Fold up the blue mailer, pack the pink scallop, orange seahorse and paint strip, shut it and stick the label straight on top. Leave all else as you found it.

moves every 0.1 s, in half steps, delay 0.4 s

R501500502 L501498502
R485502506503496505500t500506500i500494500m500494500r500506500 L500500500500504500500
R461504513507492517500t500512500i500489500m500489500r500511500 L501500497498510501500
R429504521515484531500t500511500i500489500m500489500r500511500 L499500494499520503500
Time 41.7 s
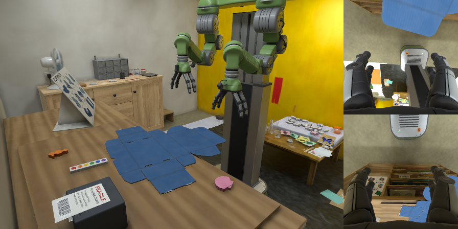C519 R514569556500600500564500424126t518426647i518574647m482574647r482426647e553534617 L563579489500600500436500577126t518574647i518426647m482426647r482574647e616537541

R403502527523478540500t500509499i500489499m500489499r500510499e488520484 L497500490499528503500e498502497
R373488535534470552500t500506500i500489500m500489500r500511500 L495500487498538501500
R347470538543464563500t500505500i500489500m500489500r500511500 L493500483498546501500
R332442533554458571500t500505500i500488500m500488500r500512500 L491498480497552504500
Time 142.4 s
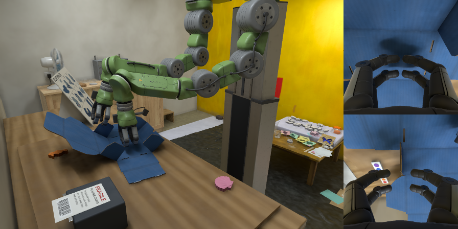C519 R418586471466593484541500409038t519473631i518527631m482527630r482472630e500537528 L455601449501600500541500409005t518511630i518490630m482490630r482510630e531541460

L505538502
Lt500499501i500502500m500503500r500497500
Lt500496500i500506499m500506498r500494498
Lt500494499i500509497m500509496r500490496
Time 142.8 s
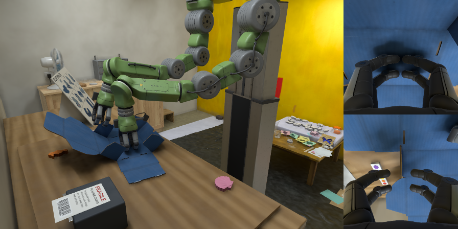C519 R419587472466593484542499409038t519473631i518527631m482527630r482472630e500537529 L454605449499600500541500409004t518510629i518490629m482490629r482510629e531543460

L509534500
Lt500498501i500505499m500505499r500494499
R497500499 Li500503500r500495499
R496502500 Lt500499502i500503501m500504500r500496500
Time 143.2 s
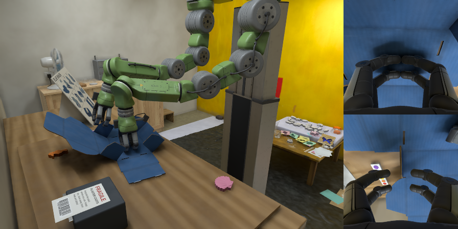C519 R419587472466593484542499409038t519473631i518527631m482527630r482472630e500537528 L454606449499600500541500409000t518508626i518493626m482493627r482507627e531543460

Lt500500502i500502501m500503500r500497500
Li500501502m500502501r500498501
hold
Lt500500503
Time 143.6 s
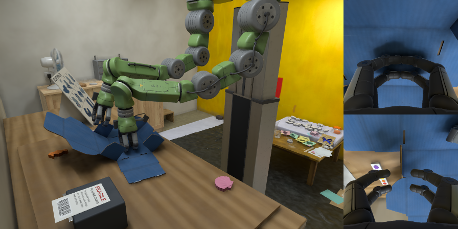C519 R419587472466593484542499409038t519473631i518527631m482527630r482472630e500537528 L454606449499600500541500409000t518507626i518495626m482493626r482506626e531543460

R500500496t500508500i500495500m500495500r500505500 Li500500502
R501502493
Ri500495500 Lt500501503
Ri500495500m500495500r500505500 Lm500501502r500499502
R499500498i500495500m500495500r500504500
Ri500495500r500504500
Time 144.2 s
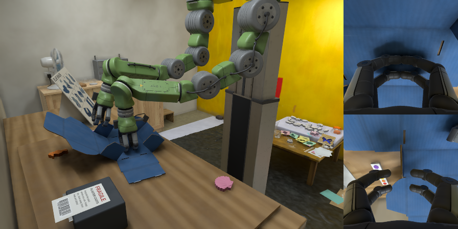C519 R419587472466593484542499409033t519476631i518525631m482525630r482474630e500537528 L454606449499600500541500409000t518507626i518495626m482493626r482506626e531543460

Rt500502499i500495500m500495500r500504500
R498502497t500503499i500495500m500495500r500504500
Rt500503500i500495500r500504500
R500502496t500503500i500495500m500495500r500504500
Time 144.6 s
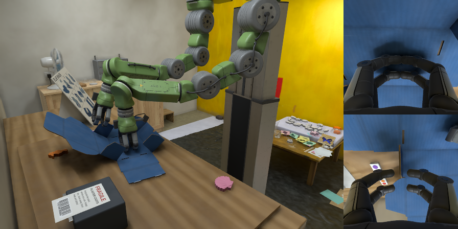C519 R419587471466593484542499409022t519481631i518519630m482519630r482480630e500537528 L454606449499600500541500409000t518507626i518495626m482493626r482506626e531543460

Rt500503500i500495500m500495500r500504500
Rt500504500i500495500r500504500
Rt500504500i500495500m500495500r500504500
Rt500504500i500495500m500495500r500504500
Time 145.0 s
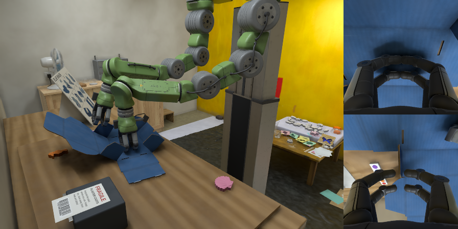C519 R419587471466593484542499409014t519484630i518514631m482514630r482484630e500537528 L454606449499600500541500409000t518507626i518495626m482493626r482506626e531543460

Rt500504500i500495500m500495500r500504500
Rt500504500m500496500r500504500
Rt500499500i500500499r500505500
Ri500500499r500505500
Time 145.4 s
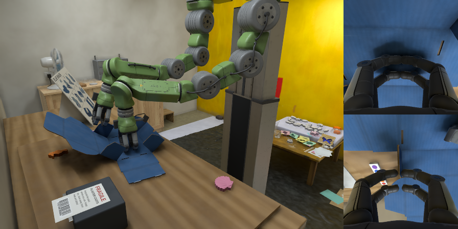C519 R419587471466593484542499409004t519488630i518508631m482509630r482489630e500537528 L454606449499600500541500409000t518507626i518495626m482493626r482506626e531543460

Rt500506496i500489494m500491494r500508495
Rt500514491i500481487m500482486r500517487
Rt500518488i500475481m500476480r500522481
R497502499i500476480
Ri500475480m500476481r500523482
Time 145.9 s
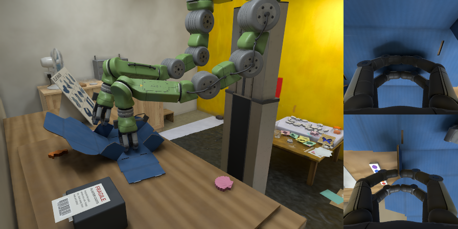C519 R419587471466593484542499409002t519489631i518507631m482506631r482493631e500537528 L454606449499600500541500409000t518507626i518495626m482493626r482506626e531543460

Ri500474479r500522483
R498502501501500502500
R507502505498502508500
R518502511494502515500
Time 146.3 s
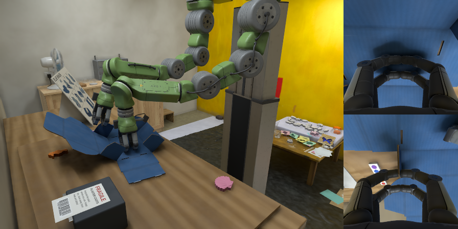C519 R419587470466593484542499409000t519492630i518506631m482504629r482494629e500537528 L454606449499600500541500409000t518507626i518495626m482493626r482506626e531543460

R529504516491500521500
R536506519489500525500
R540512521488502527500
R538516522488502527500
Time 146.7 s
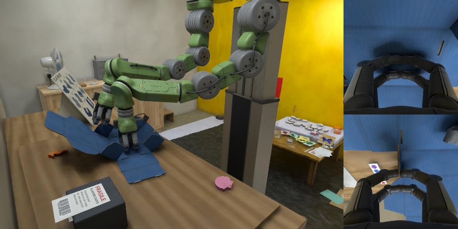C519 R420587471463591482541499409000t519492630i518506631m482504629r482494629e501538529 L454606449499600500541500409000t518507626i518495626m482493626r482506626e531543460

R537522521490500526500
R534526520490500524500
R527528515493500516500
R516526512498502508500
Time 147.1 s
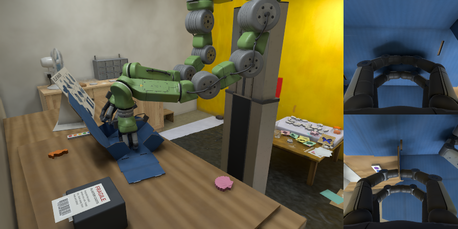C519 R427587474447581475542499409000t519491631i518505630m482504629r482494629e515546538 L454606449499600500541500409000t518507626i518495626m482493626r482506626e531543460

R507520508
hold
R500514504501500497500
hold
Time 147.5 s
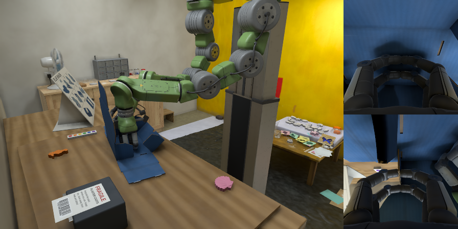C519 R433590476436571470542499409000t519491631i518505630m482504629r482494629e527552548 L454606449498600500541500409000t518507626i518495626m482493626r482506626e531543460

hold
L510512501i500499503m500500502r500500502
L510490501t500508505i500493505m500494504r500506504
Ri500475480 L510448501502500499500t500519507i500481507m500482507r500519507
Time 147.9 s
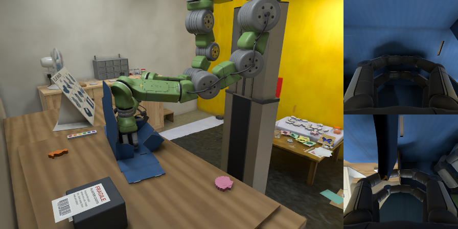C519 R433590477435570470542499409000t519491631i518505630m482504629r482494629e528552549 L454606449498600500541500409000t518507626i518495626m482493626r482506626e531543460

L511406499501498506500t500521507i500473507m500474507r500527507
L522388490505492520500t500521504i500477504m500477504r500523504
L540396477510484534500m500486502r500514502e578510492
L551424460514464533500e586520490
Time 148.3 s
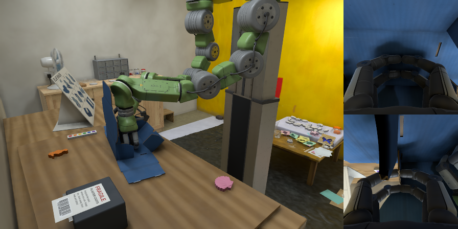C519 R433590477436570470542499409000t519491630i518505630m482504629r482494629e529553549 L455605449500600500541500409004t518511629i518491629m482491629r482509629e531543460

L553452443517444527500t500502500e576518492
L550470435519434521500m500499500r500501500
L549478436521432518500
L543484441526434510500
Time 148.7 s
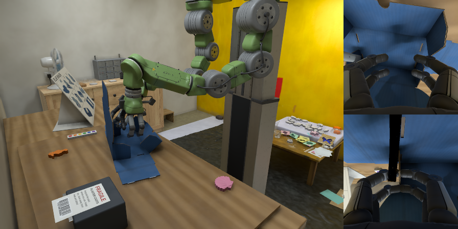C519 R433590477436571470542499409000t519491630i518505630m482504629r482494629e529553549 L460584446483598504548512413052t518534635i518466635m482466635r482534635e541542459

L538492449531438503500
L528504459543446494500
L519514469552454487500
L514520472556458482500
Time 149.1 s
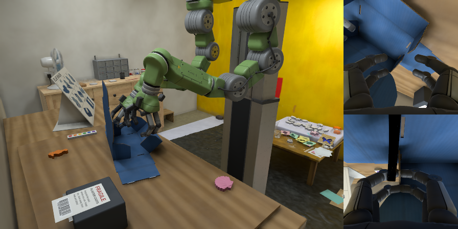C519 R433590477436571470542499409000t519491630i518505630m482504629r482494629e529552549 L469578433466594506578532446054t518535635i518465635m482465635r482535635e556545458

L513522474556460482500
L514522476556460482500
L517522477558460481500
L516522475556460482500
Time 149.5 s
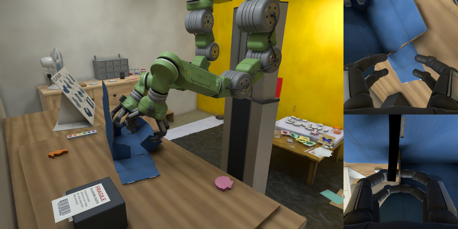C519 R433590477436571470542499409000t519491630i518505630m482504629r482494629e528552549 L474579426466591524592537489054t518535635i518465635m482465635r482535635e558542454

L514522476555460483500
L513518481543468487500
L510512490530478492500
L505506497516488496500
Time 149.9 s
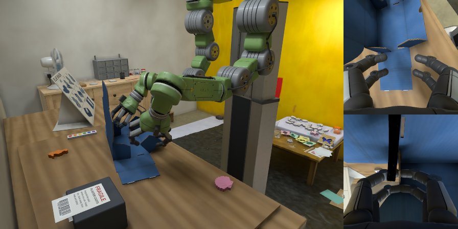C519 R433590477436571470542499409000t519491630i518505630m482504629r482494629e529552549 L477583421468580550594520529054t518535635i518465635m482465635r482535635e553537444

hold
hold
hold
hold
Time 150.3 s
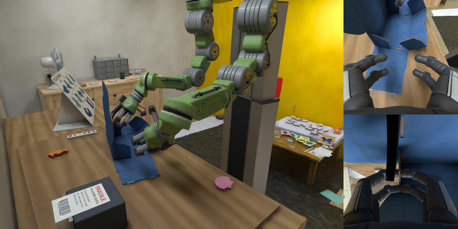C519 R433590477436571470542499409000t519491630i518505630m482504629r482494629e529552549 L479586418463567564587500550054t518535635i518465635m482465635r482535635e552534437

L499500503
hold
L499500503
hold
hold
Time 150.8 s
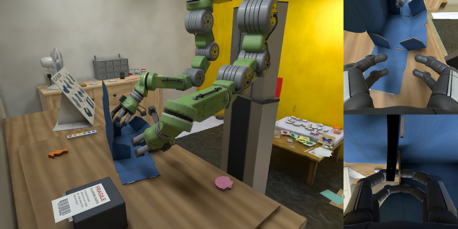C519 R433590477436571470542499409000t519491630i518505630m482504629r482494629e529552549 L479586418462567564586499551054t518535635i518465635m482465635r482535635e552534436

Lt500503501i500496502m500497501r500503501
Lt500519506i500480507m500481507r500519507
Lt500543503i500456505m500456505r500544505
Lt500553495i500447497m500446497r500554497
Rt499516488i501475481 Lt500544488i500455489m500455489r500545489
Li500471487m500471486r500528486
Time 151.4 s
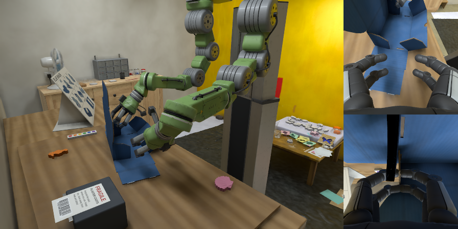C519 R433590477436571470542499409000t519491630i518505630m482504629r482494629e529552549 L479586418462567564586500551058t518537636i518463636m482463636r482537636e552534436

Rm500478482 Lt500511492m500486491r500514491
Rm500479482r500521483 Lt500504497
Ri500475480 Li500499499
L498508505501498502500
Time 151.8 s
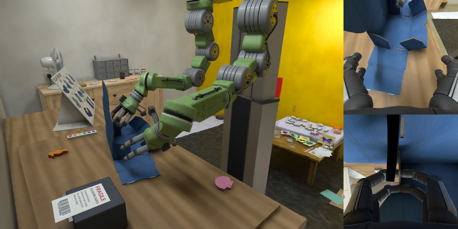C519 R433590477436571470542499409000t519491630i518505630m482504629r482494629e529552549 L479586418462567564586500551126t518594632i518407635m482407635r482593635e552534436

L494522510505496504500
Rm500478482 L488540520507492508500
Rm500479482r500520483 L479556532510490510500
Rm500478482r500522482 L476558543510490510500
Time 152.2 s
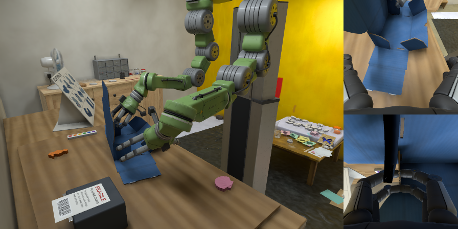C519 R433591477436571470542499409000t518491630i518505630m482504629r482494629e529552549 L479586418462567564586500551126t518601627i518398629m482398628r482602628e552534436

Re500500500 L475544549508494507500e505536520
L476526543505496504500
L479512532
L486504520
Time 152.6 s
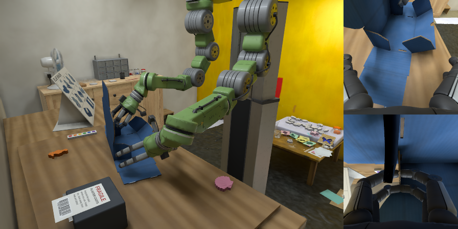C519 R433591477436571470542499409000t518491630i518505630m482504629r482494629e529552549 L475595423456561566583501555126t518601627i518398629m482398628r482602628e553539438

hold
hold
L501498502
hold
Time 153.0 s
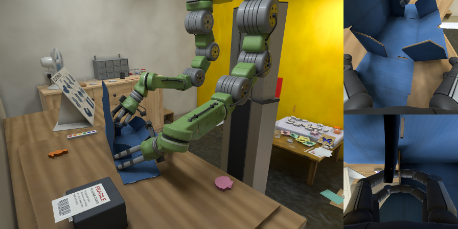C519 R433591477436571470542499409000t518491630i518505630m482504629r482494629e529552549 L471600431453557567582501557126t518601627i518398629m482398628r482602628e553544442

L498498501501500502500
L494496501504498503500
L491492500506498503500
L488490500508498507500
L487492501511502508500
L483494503514506508500
